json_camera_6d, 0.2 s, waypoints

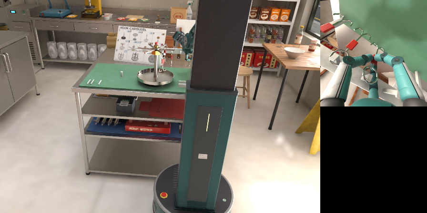R 227 -371 1984, 14 53 84, -99 7 12, 6, tips 0 -11 150, 9 5 150, -10 6 150. Base. Camera 1558, 4 -87 -49
{"arm": {"position": [0.227, -0.371, 1.984], "rotation": [-0.004, 0.847, -0.532, -0.991, 0.070, 0.118], "gripper": 0.006, "thumb": [0.000, -0.011, 0.150], "index": [0.009, 0.005, 0.150], "middle": [-0.010, 0.006, 0.150]}, "base": [0.000, 0.000, 0.000]}

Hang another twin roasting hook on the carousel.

{"arm": {"position": [0.227, -0.378, 1.975], "rotation": [-0.008, 0.840, -0.542, -0.990, 0.069, 0.120], "gripper": 0.000, "thumb": [0.000, -0.006, 0.147], "index": [0.000, 0.000, 0.145], "middle": [0.001, 0.000, 0.144]}, "base": [0.000, 0.000, 0.000]}
